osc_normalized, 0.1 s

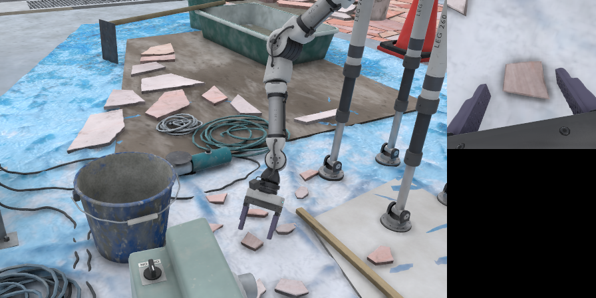R 588 45 44, 47 36 -81, 59 -80 -1, 84. Camera 1178 951 917, -40 -78 -48, -90 44 3

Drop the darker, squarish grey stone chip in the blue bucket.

[0.011, 0.008, -0.038, 0.000, 0.000, 0.000, -0.53]
